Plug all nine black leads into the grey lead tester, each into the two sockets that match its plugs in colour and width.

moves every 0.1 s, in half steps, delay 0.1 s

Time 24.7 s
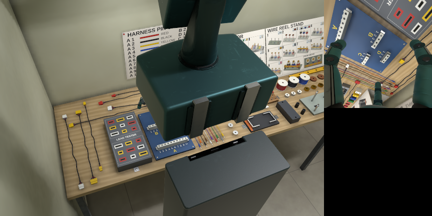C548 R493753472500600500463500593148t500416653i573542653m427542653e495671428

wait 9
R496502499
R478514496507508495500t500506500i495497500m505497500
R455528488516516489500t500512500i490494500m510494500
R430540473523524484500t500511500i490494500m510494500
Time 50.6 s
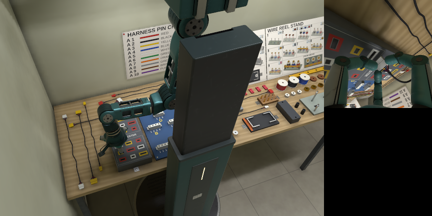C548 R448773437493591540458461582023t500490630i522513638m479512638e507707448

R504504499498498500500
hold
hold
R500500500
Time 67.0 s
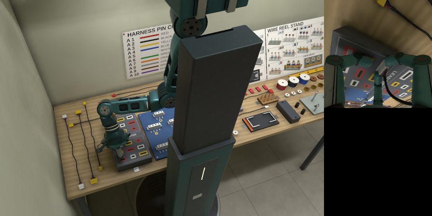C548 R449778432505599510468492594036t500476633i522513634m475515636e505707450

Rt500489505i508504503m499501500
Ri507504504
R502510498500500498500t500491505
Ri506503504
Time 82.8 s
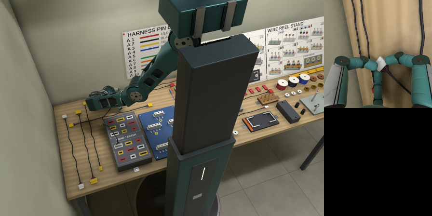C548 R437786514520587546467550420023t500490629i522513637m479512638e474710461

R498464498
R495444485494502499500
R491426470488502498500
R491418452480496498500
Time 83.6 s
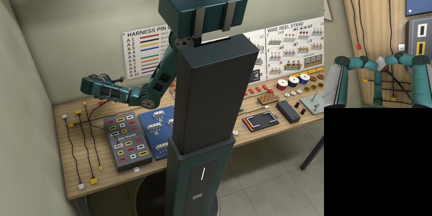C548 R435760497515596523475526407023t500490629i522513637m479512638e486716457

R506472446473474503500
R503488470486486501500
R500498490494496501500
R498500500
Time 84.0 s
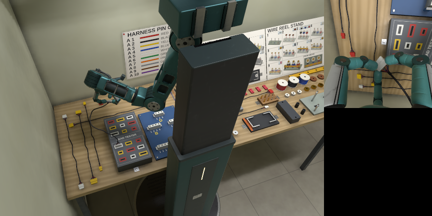C548 R436755487509599509489510401023t500490629i522513637m479512638e491718455

hold
hold
hold
R500496500
R500484500e500484500
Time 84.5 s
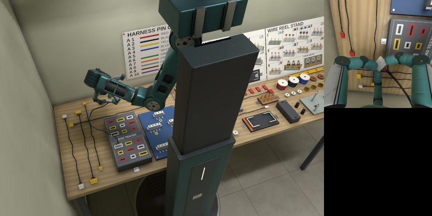C548 R436755487509599508489509401023t500490629i522513637m479512638e491718455

R500468500e500466500
R500458500e500456500
R502460500e500458500
R502472500e500470500
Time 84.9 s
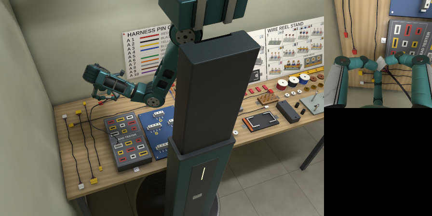C548 R436748487509599508489509401023t500490629i522513637m479512638e491712455

R500488500e500486500
hold
hold
hold
hold
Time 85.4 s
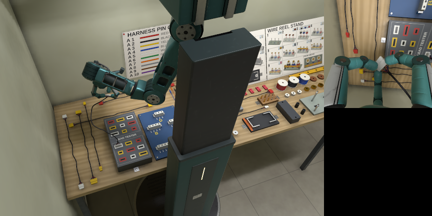C548 R436745487509599508489509401023t500490629i522513637m479512638e491708455

R502508480490490500500
R504520456479480502500
R506534434469470504500
R509544420460462505500
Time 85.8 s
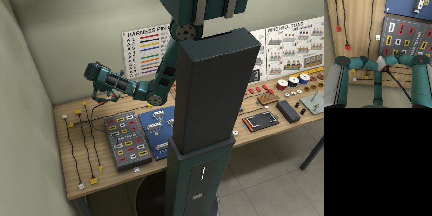C548 R436748480508600499499499400023t500490629i522513637m479512638e493709455

R511556417460460505500
R515568417462462505500
R520578424464468506500
R522582435469476504500
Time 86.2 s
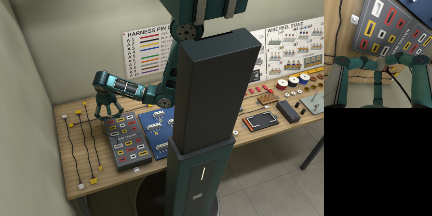C548 R439761461509596473528471408023t500490629i522513637m479512638e502711453

R518566455479486504500
R513542476487494502500
R506520489494498501500
hold
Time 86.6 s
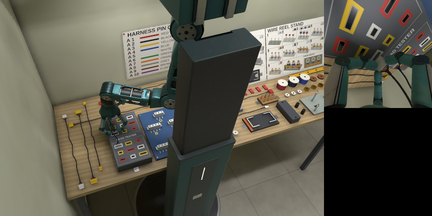C548 R442773453511591461537459416023t500490629i522513637m479512638e508712452

hold
hold
hold
R502500502
R501506504
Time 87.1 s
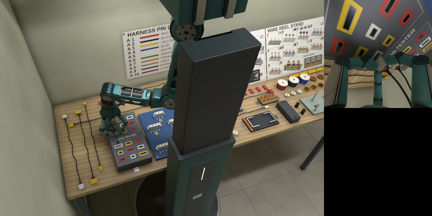C548 R442774452510591460537459416023t500490629i522513637m479512638e508712452

R499512504498500500500
R499512504
R499508506
R497504506506500503500
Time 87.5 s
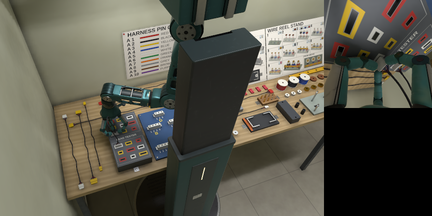C548 R442776453511591459537458417023t500490629i522513637m479512637e508712453

R497502506513502506500
R497500506517502509500
R499500508519502510500
R497500508519502508500
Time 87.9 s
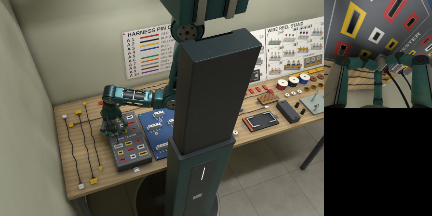C548 R442776454506594467538468413023t500490629i522513637m479512637e510712452

R497500504519502508500
hold
hold
hold
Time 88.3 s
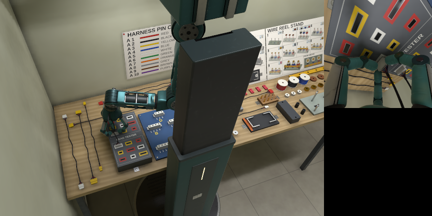C548 R442775455502597477538478410023t500490629i522513637m479512637e513712451

hold
hold
hold
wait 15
R500502502492500497500
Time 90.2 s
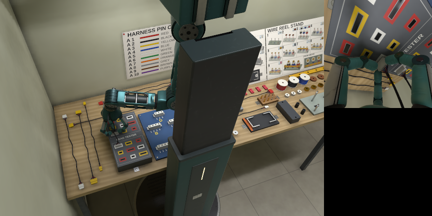C548 R442775455502597477538478410023t500490629i522513637m479512637e513712451

R498500502487500496500
R498502502489500496500
R500504500496500499500
R500504502506502503500
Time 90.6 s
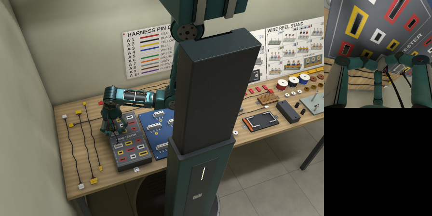C548 R442775455504595470537471412023t500490629i522513637m479512637e511712452

R497504506511504506500
R497504508511504506500
R497504508509504504500
R497504506508504503500
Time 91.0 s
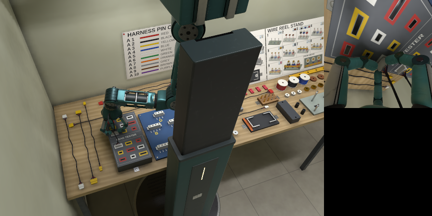C548 R442775455501597475536476410023t500490629i522513637m479512637e513712451

R497504504508502503500
hold
hold
hold
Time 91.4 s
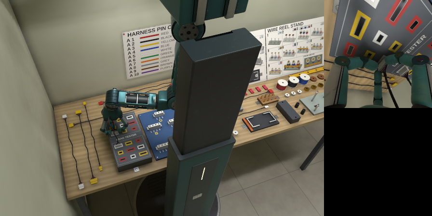C548 R441775456499598479536481409023t500490629i522513637m479512637e514712451

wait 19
R500498502
R500494500
R499490496502500498500
R499488492503496496500
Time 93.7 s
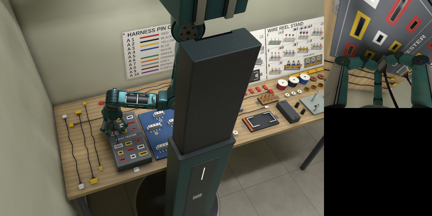C548 R441775456499598479535481408023t500490629i522513638m479512638e514712451

hold
hold
hold
R500500500
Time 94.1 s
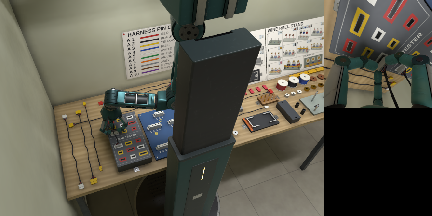C548 R441773455501598480537481409023t500490629i522513638m479512638e513712451

hold
R500500500500500498500
R500502502501502496500
R499506506501502496500
R499508504
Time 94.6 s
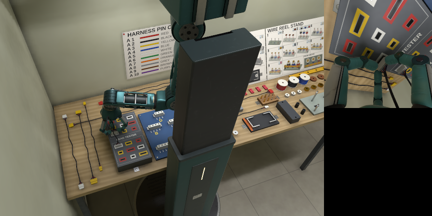C548 R441774455502598481536481409023t500490629i522513638m479512638e512712451

R500510502500500498500
R500510500
R500508502
R500508502500502500500
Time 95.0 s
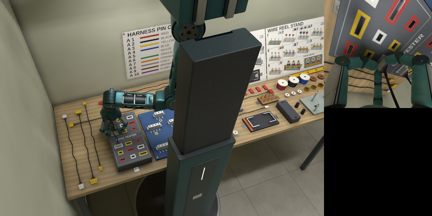C548 R441775456503598481535481409023t500490629i522513638m479512637e511712451

hold
hold
hold
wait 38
R500508500506500501500t500502498i475485479m524486480
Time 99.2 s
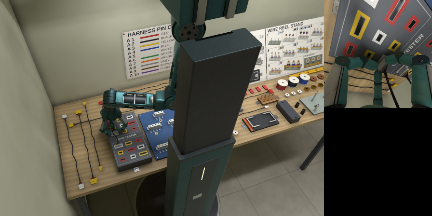C548 R441775456503598480535480408023t500490629i522513638m479512637e511712451

R500510498508500501500t500503498i474485479m525485480
R500512498506500501500i474485478m525485479
R500516498
R500518498
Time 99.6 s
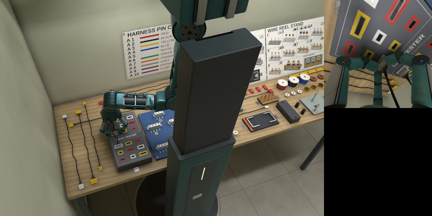C548 R441775456502599484535484408022t500493628i522513638m479512637e512712451

R500518498
R500518498i473485479m525485480
R502518498
R502516498
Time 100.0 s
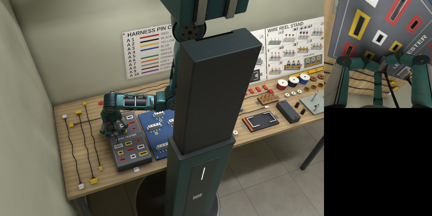C548 R441777456502599484535484408022t500493628i523513637m479512637e512712451

R502518500
hold
Ri474485480
hold
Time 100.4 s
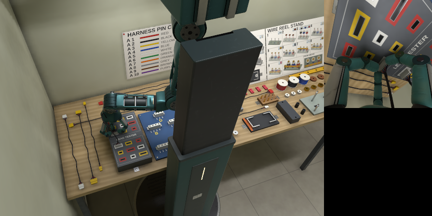C548 R441777456502599484535484408022t500493628i523513636m479512636e511712451

hold
R502516498504502501500t500498502i476486483m523487483
R502514498506502501500t500489505i486492491m513493491
R502514498508500501500t500480508i499499498m500500498
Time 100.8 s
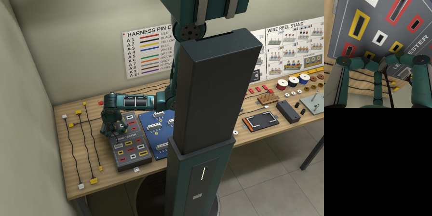C548 R441777456501599485535485407023t500492629i523513636m479512636e512712451

R500512498511500504500t500480507i504502500m494503500
R500508498511500504500i505503501m494504501
R502504498509500504500t500491504i505503502
Rt500493503i502501501m498501501
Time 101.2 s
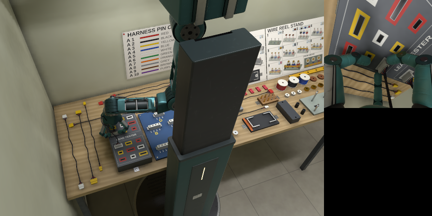C548 R441778456499600492535493407041t500473635i526515636m474515636e513712451

R502504502502500500500t500493503i502501501
Rt500493503
hold
R502502500t500495503i501501501
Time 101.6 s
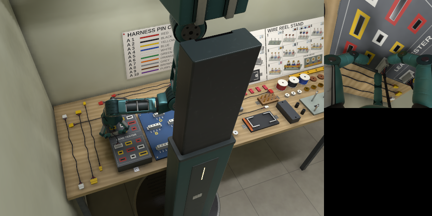C548 R441778456498600494535495407045t500470635i527516636m473516637e513712451

R502480502489500494500t500495503
R499456504479500490500i500500501
R494456509485500495500t500501500i499499500
R495472515t500504499
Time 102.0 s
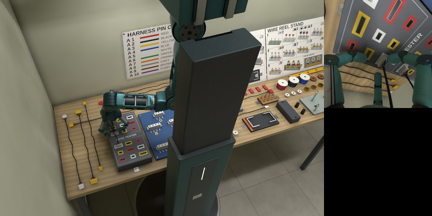C548 R441772456502599485535485407049t500465638i528516637m473516637e512712451

R491480527
R485480538t500502499
R483482546t500501499
R483482546
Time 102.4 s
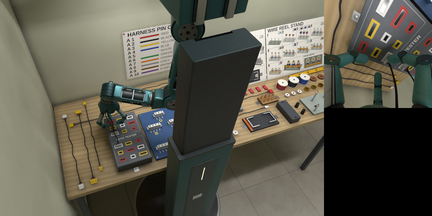C548 R439767463502599484535484408046t500469637i527515637m473516637e510712452

R484480544
R487482540
R491488527500500500500
hold
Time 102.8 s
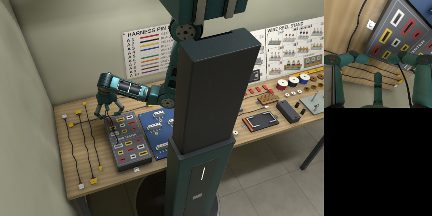C548 R435763472502599484535484408046t500469636i527515637m473516637e505711453

hold
hold
R511496516505514497500t500503500i496497500m505497500
R526492537507528493500
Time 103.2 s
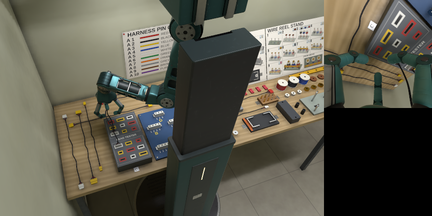C548 R436763473502599484534484407045t500469636i527515637m473516637e505711453

R537488556512542492500t500504500
R545484565516554491500t500505498i495497497m504497497
R551480568518558489500t500501500i499500500m501500500
R549480566518556491500t500501499i496498498m504498498
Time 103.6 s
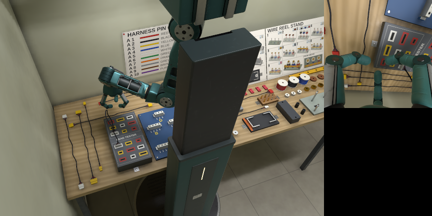C548 R444760485504600492499493400033t500475635i521512635m479512635e505711454

R539484554516548493500t500499501i501501501m499501501
R529486540513536494500
R516492521509518496500
R507498505502506498500
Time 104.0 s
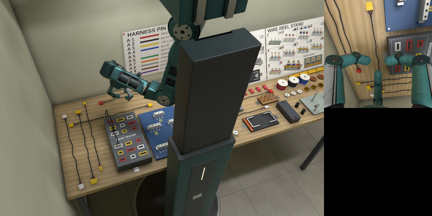C548 R452756496507600501468503405034t500474636i521512636m479512636e503711456

hold
hold
hold
B493500500
B484500500
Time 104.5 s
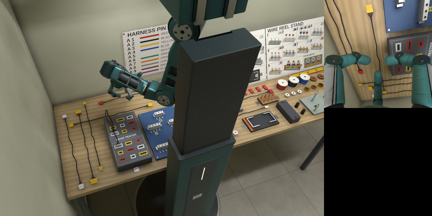C548 R453756496508600501467504406034t500474636i522513636m478513636e503711456

B481500500
B488500500
hold
hold
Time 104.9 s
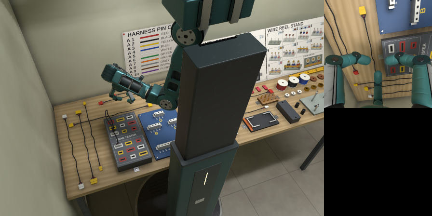C548 R455756489508600501467504406034t500474636i522513636m478513636e506711450

hold
R497502506
hold
hold
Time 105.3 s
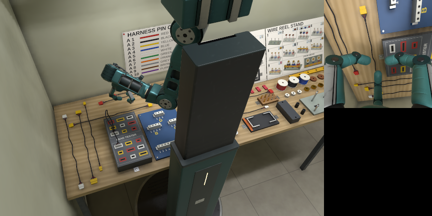C548 R455757491508600501467503406034t500474636i522513636m478513636e506711451

hold
hold
hold
R508504514502510498500
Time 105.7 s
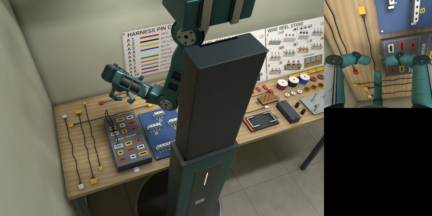C548 R455756490508600501467504406034t500474636i522513636m478513636e506711450

R520508526507524497500
R530514538509536498500
R538522550513542496500
R543530555515544495500
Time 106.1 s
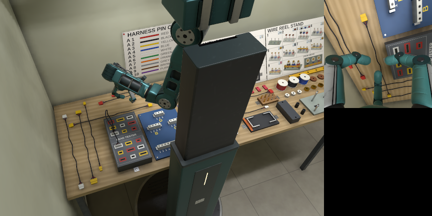C548 R459758495510599503452508412034t500474636i522513636m478513636e505711452

R545538555515544495500
R544552547513542496500
R542560538511536498500
R532548526509524498500
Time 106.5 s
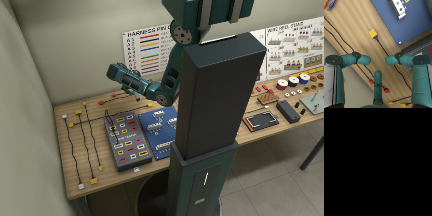C548 R468767507515598509427517434034t500474636i522513636m478513636e503710455

R518532515506512499500
R507516505
R502504500
R500500500500500500500
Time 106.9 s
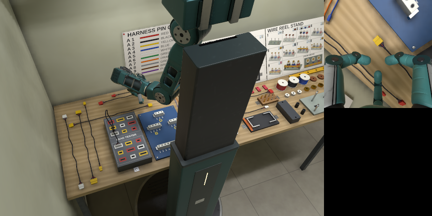C548 R473775511517598512420521444034t500474636i522513636m478513636e502710457

hold
hold
R517526497
R531552496
R531554496500502500500
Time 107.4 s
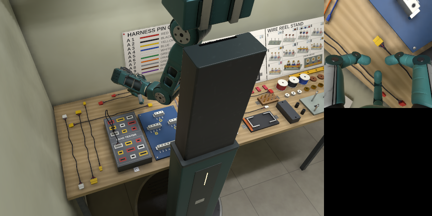C548 R474777511517598512420521444034t500474636i522513636m478513636e503710457

R520542500
R510528500
R502514500
R498506500
